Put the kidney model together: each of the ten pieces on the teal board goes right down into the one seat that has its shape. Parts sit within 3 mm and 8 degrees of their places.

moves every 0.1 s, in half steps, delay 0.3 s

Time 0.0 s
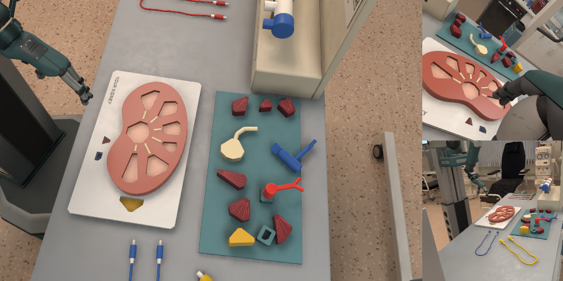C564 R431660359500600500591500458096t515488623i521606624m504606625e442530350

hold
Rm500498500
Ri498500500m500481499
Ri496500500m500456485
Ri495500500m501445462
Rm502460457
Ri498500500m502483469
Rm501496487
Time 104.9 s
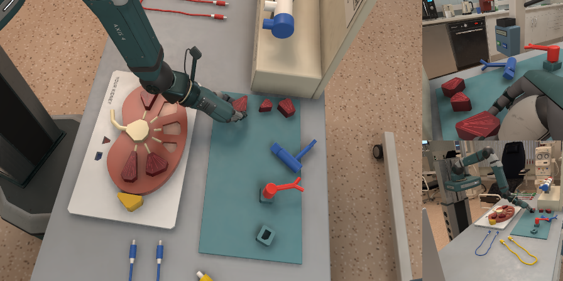C564 R529695372554572544564499423019t515523624i515571625m506543568e447579374

R506496503470466524500m500501498
R506498503470464521500
R506498506472464517500
R506498506472464514500
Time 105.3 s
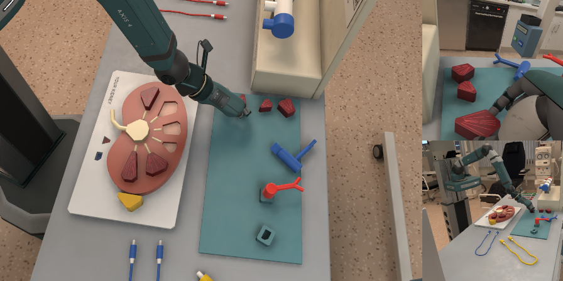C564 R529695372530589536578499437019t515523624i515571625m506543565e445574374

R504500504472462511500
R503500503472460511500
R501500504472460509500
R501500507472460506500
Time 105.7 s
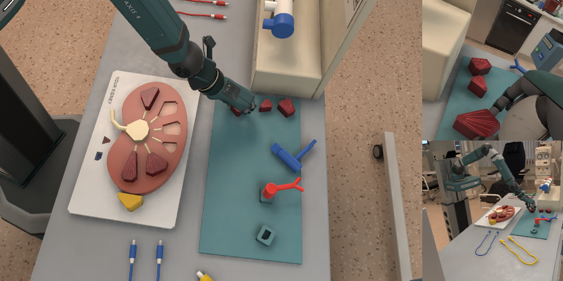C564 R529695372510597521592499460019t515523624i515571625m506544564e445573375

R501500507472460503500
R500500506473460501500
R499502504472460500500
R497502506472460497500
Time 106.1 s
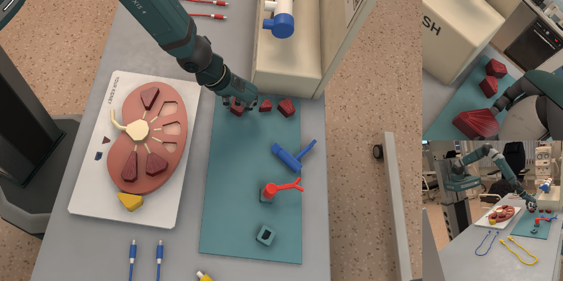C564 R529695372501600502599500487019t515523624i515571625m506544564e445574377

R497502506472462494500
R497502506472464492500
R497502503476468493500
R497502503480476494500
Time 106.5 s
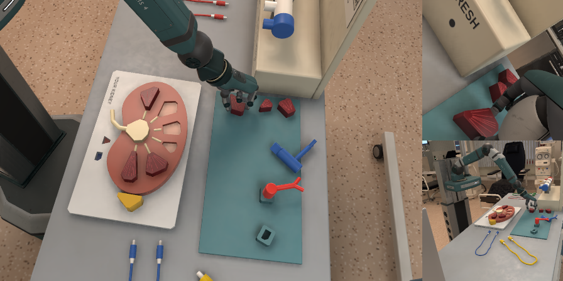C564 R529695373503598482599500516019t515523624i515570625m506544564e446574378

R499502501489486497500
R499502501496494499500
hold
hold
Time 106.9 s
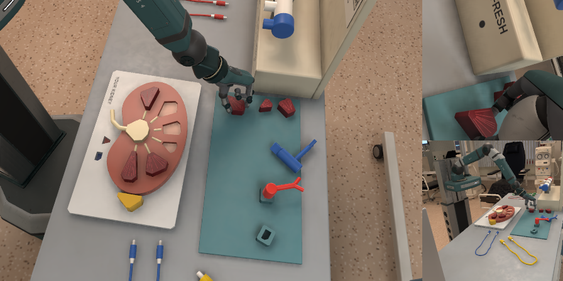C564 R529695373514593466593500538019t515523624i515570625m506544564e445573379

hold
R500498500t500504499i501497499
Rt501500500i500499500
R500498500t500498500i500502500
R501496499t500496500i500504500
